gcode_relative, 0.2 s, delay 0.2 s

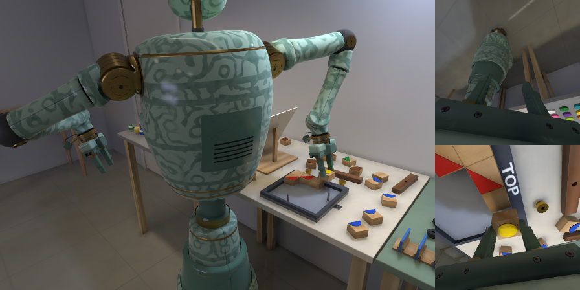R -77 -460 87, -30 -7 -95, 21 -98 0, 43. L 307 306 143, -16 -30 -94, 87 -50 0, 58. Base. Camera -792 339 628, 84 -39 -38, -44 -90 -4

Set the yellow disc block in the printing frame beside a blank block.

T1 G91 G1 X-0.9 Y0.9 Z-0.4 A0.0 B-0.1 C0.7 S33.0
